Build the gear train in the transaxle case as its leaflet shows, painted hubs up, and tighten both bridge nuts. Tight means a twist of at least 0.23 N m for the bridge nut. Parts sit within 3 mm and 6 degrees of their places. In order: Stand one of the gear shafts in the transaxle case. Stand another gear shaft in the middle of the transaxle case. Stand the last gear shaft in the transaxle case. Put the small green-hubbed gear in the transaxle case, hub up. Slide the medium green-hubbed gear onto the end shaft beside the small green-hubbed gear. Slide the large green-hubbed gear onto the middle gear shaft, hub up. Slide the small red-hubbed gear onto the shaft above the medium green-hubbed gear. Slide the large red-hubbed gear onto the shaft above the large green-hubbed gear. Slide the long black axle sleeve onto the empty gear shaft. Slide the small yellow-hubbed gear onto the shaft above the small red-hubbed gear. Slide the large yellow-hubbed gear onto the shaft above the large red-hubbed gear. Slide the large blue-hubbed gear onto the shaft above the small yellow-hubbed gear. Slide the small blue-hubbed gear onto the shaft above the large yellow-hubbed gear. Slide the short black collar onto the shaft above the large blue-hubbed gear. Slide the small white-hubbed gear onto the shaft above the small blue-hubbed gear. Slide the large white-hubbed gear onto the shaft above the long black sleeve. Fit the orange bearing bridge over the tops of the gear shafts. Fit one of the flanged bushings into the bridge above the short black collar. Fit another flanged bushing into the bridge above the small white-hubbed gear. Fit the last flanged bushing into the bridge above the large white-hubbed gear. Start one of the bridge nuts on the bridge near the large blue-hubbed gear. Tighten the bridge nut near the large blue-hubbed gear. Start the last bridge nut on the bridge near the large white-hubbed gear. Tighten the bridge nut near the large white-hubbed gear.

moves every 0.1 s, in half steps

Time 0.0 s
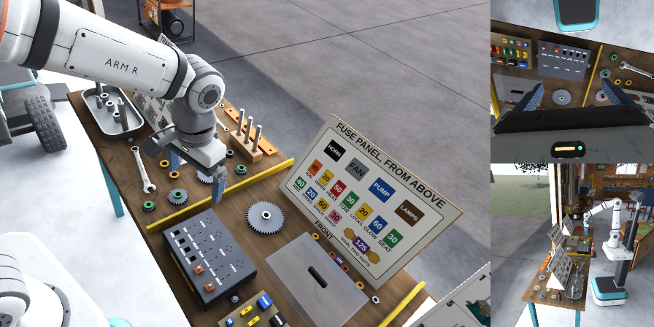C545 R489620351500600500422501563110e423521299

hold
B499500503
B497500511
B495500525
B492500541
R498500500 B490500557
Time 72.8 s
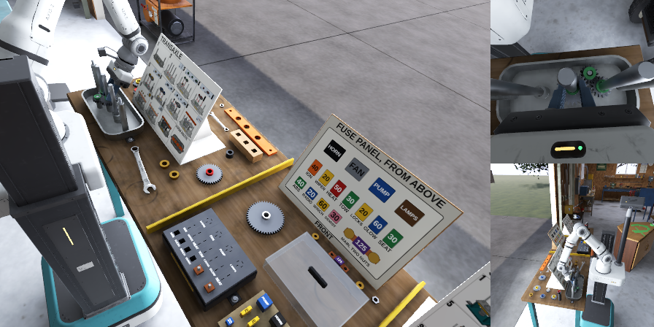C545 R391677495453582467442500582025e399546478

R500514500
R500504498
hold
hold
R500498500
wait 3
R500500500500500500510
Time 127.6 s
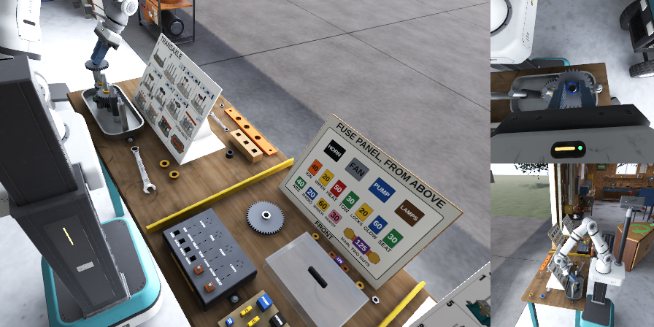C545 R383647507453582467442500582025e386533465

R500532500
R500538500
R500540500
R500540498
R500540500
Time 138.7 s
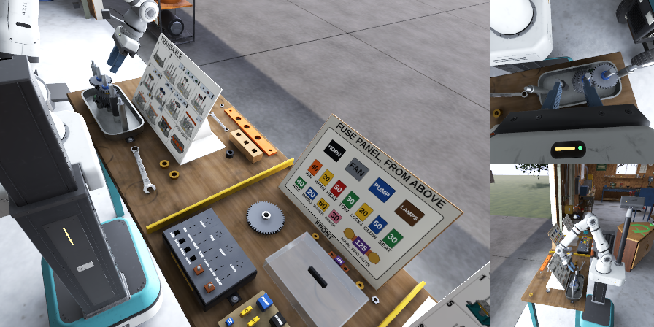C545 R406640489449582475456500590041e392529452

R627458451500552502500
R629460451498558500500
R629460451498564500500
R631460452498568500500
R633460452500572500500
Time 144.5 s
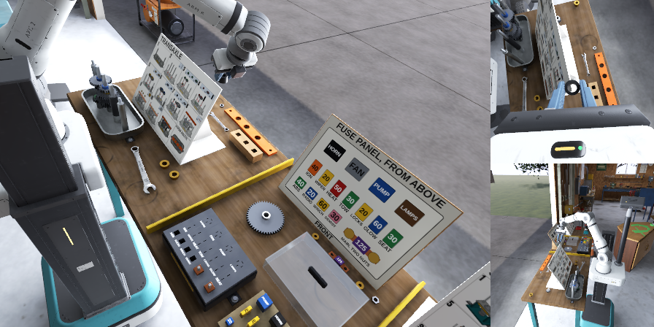C545 R494617456473582550588500548027e425538421

R368506562500452502500
R366518560500446502500
R366522560500442500500
R366526558500440500500
R368526556500438500500
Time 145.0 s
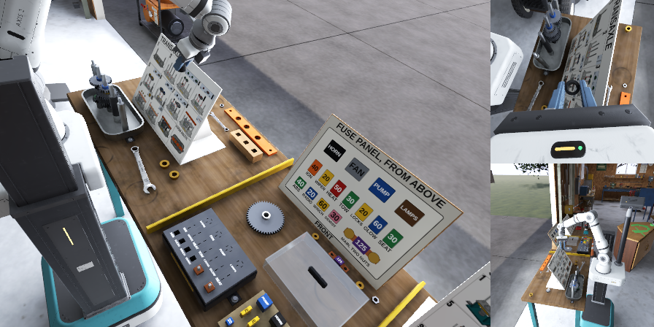C545 R461621471453582532555500583027e411531430

R370528555500434502500
R370528555500434502500
R370528555500434502500
R372526555500434500500
R374526555500436500500
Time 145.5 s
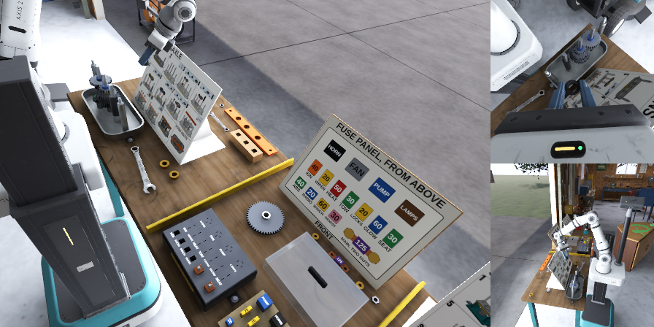C545 R429628485443582500501501600027e400528440

R374528555500438500500
R374528555502442502500
R374528557502446502500
R376528559500450502500
R380532558500456500500
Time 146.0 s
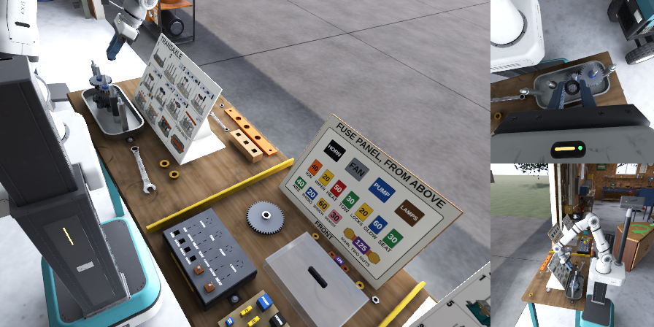C545 R398635499449582473455501589027e390529452

R388534555500464502500
R416540540502476502500
R452544524502488502500
R481532510
hold
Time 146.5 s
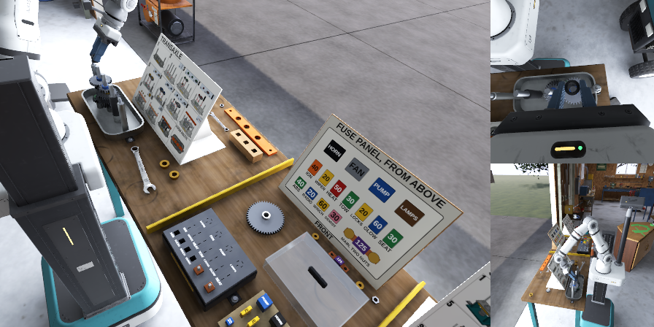C545 R383643507453582467442500581027e385532463

hold
hold
hold
R500512500
R500522498
R500528498
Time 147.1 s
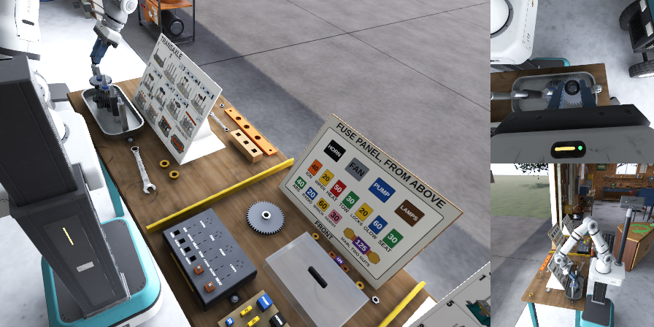C545 R383646506453582467442500581027e386533464

R500528500
R500530500
R500534500
R500538500
R500540500
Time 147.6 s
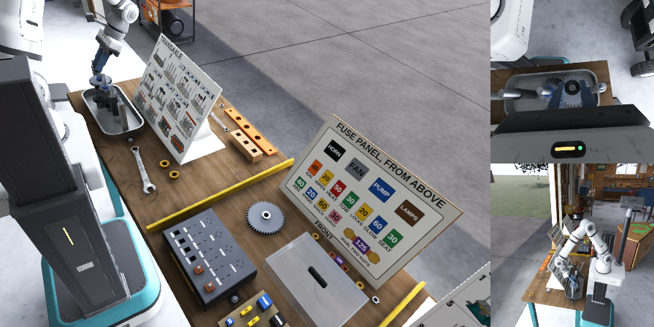C545 R383654507453582467442500581027e388536469

R500534500
R500526500
R500514500
hold
hold
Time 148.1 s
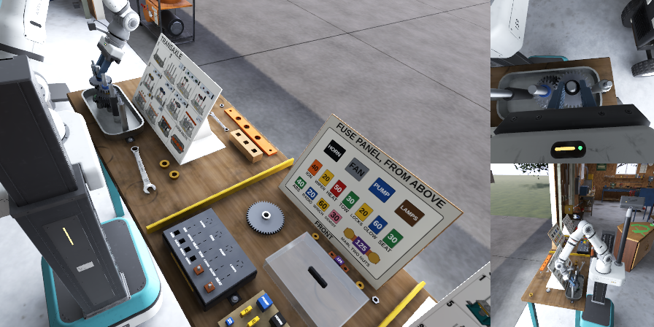C545 R383660507453582467442500581027e389539473

hold
hold
R500500500500500500510
hold
hold
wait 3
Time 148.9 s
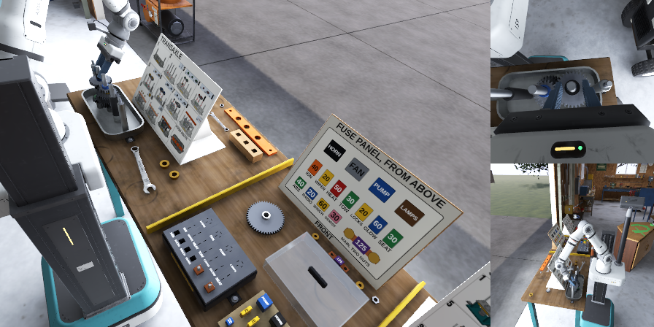C545 R383660507453582467442500581037e389539473

R500476500
R502450504500498500500
R514422516500492500500
R528412533500480500503
R558422562500456500500
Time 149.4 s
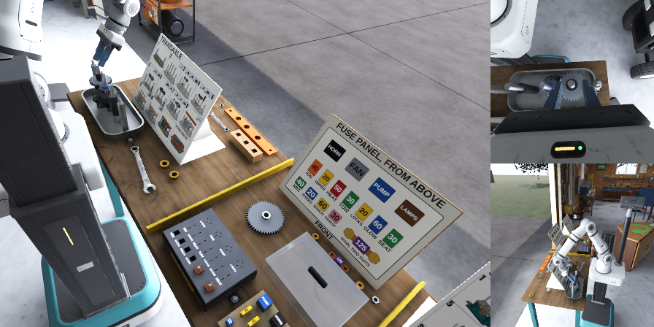C545 R386646510455582464437500578037e387535468

R580440581500430500500
R597452589498414500500
R603456587498406500500
R608456580500402500500
R612460578500404500500
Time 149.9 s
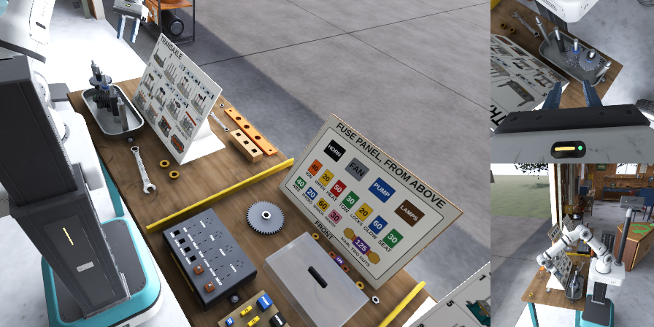C545 R409632530489582444402500518040e389546483

R613482575500414498500
R607512568500428498500
R582564549500450498500
R552610530500470500500
R524640513
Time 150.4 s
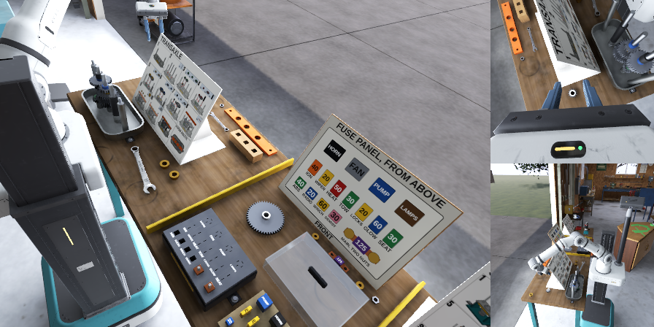C545 R431640544520582446406500466040e392559494

R509648505
R502646500
R500638498
R500610498
R500578498
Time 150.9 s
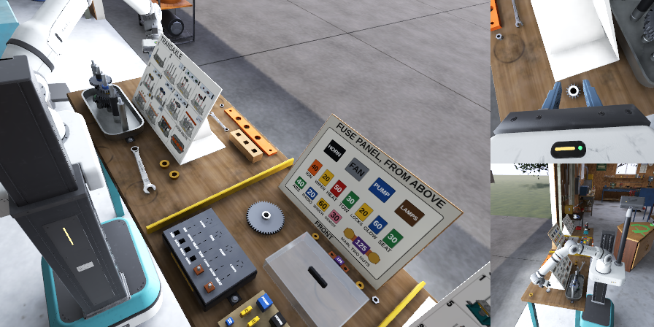C545 R433675545521581446407500464040e396575504

R500538500
hold
hold
hold
R500500500
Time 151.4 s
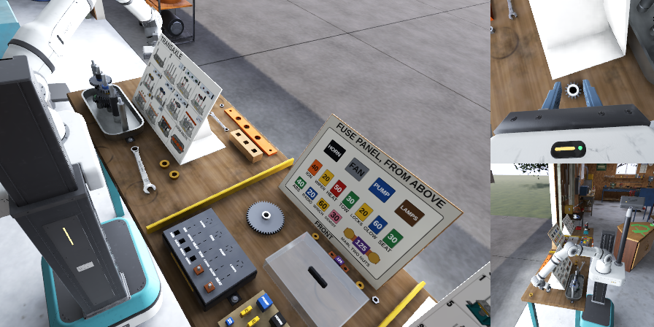C545 R433679545521582446407500464040e396578505

R500502500
R500516500
R500532502
R500540502
R498536502
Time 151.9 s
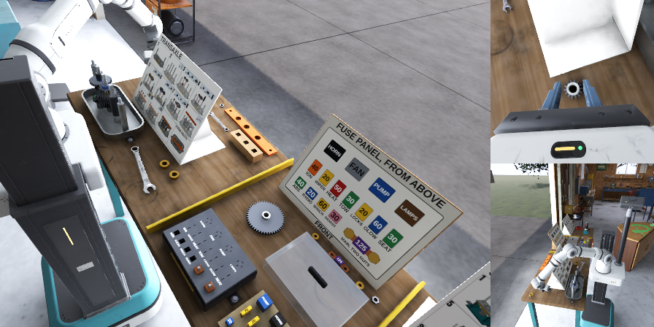C545 R433686545521582446407500464040e397581507

R498522500
hold
hold
R502500500500500500460
hold
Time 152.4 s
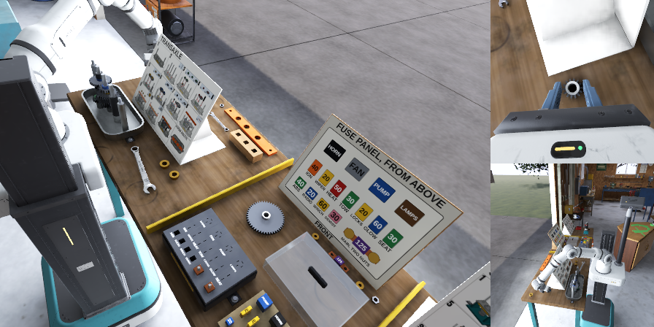C545 R433688545521582446407500464035e397583507

hold
hold
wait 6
R500498498
hold
hold
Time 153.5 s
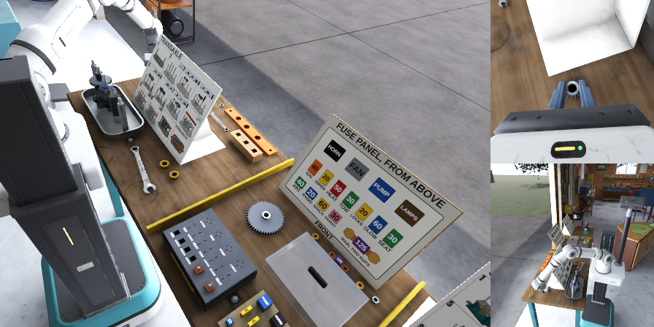C545 R433688545521582446407500464025e397583507

R500498500
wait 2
R498480498
R492458497502504500500
R464438484504518502500
R436430469506532503500
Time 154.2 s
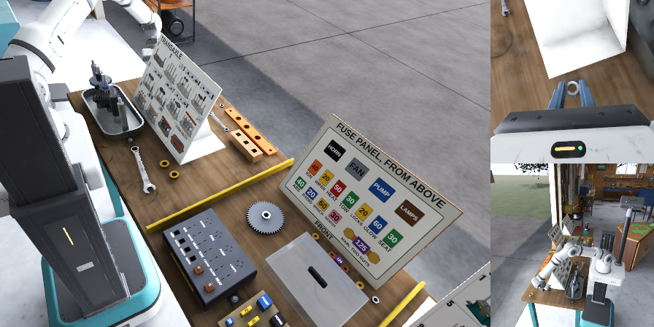C545 R430681544518583447405500468025e396577505

R416420453508546503500
R409414442506554503500
R411410428504560504500
R420412419502564504500
R433414407500568504500
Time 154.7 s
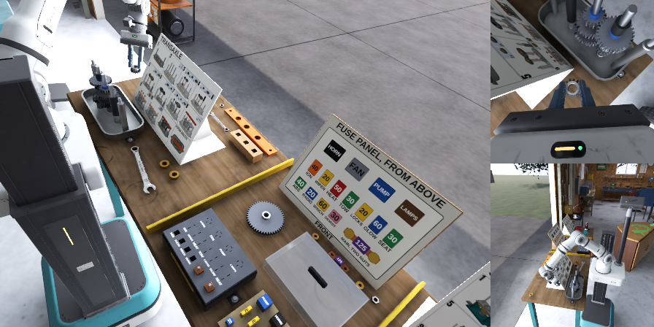C545 R409660529492586450401499513025e390553489

R444416398498572504500
R449420391495574505500
R453426391492574503500
R456442396490568503500
R461460408488560503500
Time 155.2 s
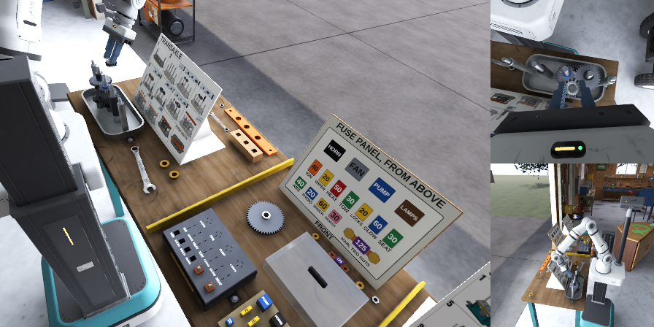C545 R395642503462584462427498568025e388532462

R473486439491542505500
R486508467494522503500
R495514489
R500506496498502500500
hold
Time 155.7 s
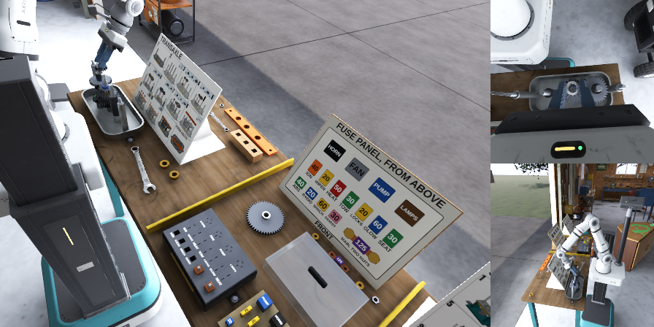C545 R391642494454582466442500581025e387529455

hold
hold
hold
R500512500
R500524500
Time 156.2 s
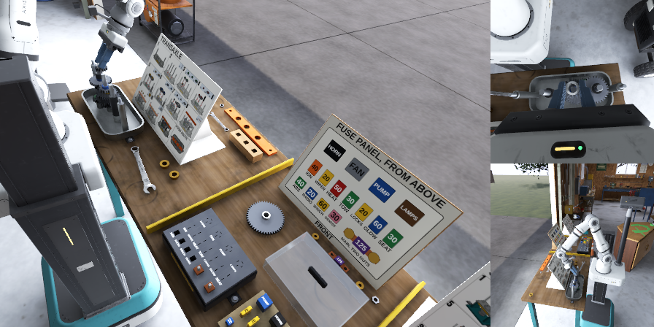C545 R391643494453582466442500581025e388529456

R500530500
R500528500
R500530500
R500534500
R500538502
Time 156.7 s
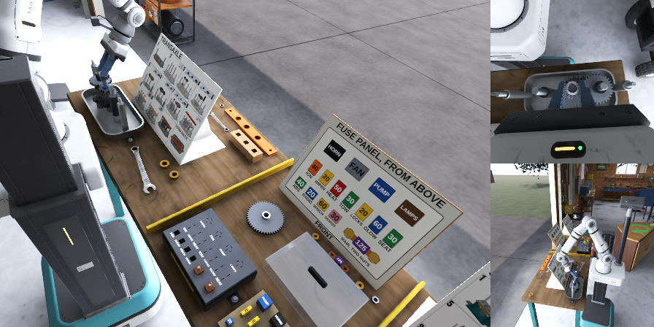C545 R391651494453582466442500581025e390532461

R500540500
R500534500
R500526500
R500514500
hold
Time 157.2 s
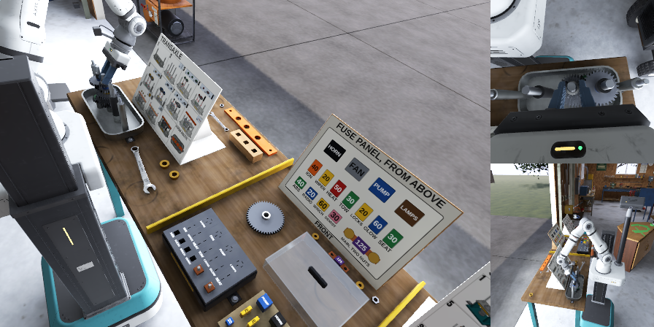C545 R391658494453582466442500581025e393536466

hold
hold
R500500500500500500510
hold
hold
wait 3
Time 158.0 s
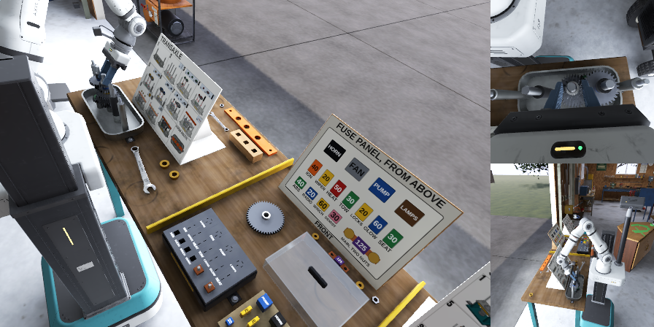C545 R391658494453582466442500581035e393536466

R500476500
R504452498
R518430486
R537426472500496500504
R570444448500492500500
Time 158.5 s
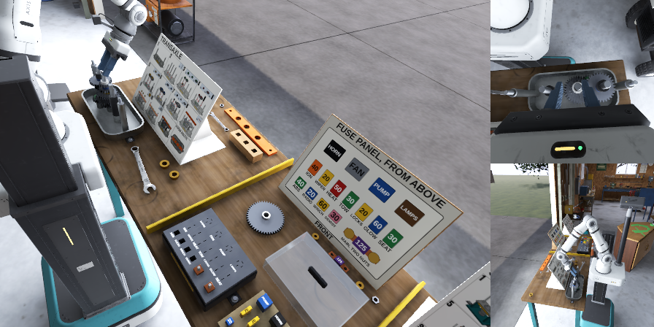C545 R395646492454582466441500581035e390531457

R596470428500488500500
R611488415500486502500
R615494412500484500500
R617494412498482500500
R617496414498482498500
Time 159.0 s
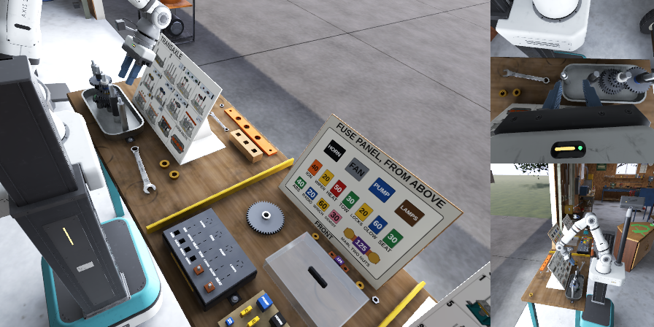C545 R421641471457582462432499574039e398529448

R617496412498480498500
R617496412500478498500
R617496412500476500500
R619496414500476500500
R619496412498476498500
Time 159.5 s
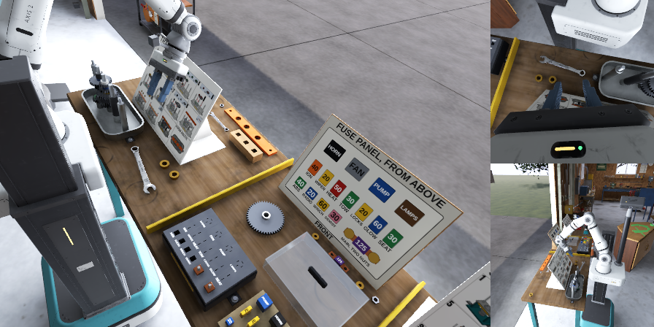C545 R450640449465582455420499561039e409532442

R617496412498476498500
R617496412500476498500
R619498414500476498500
R619508414500476498500
R617522414498476498500
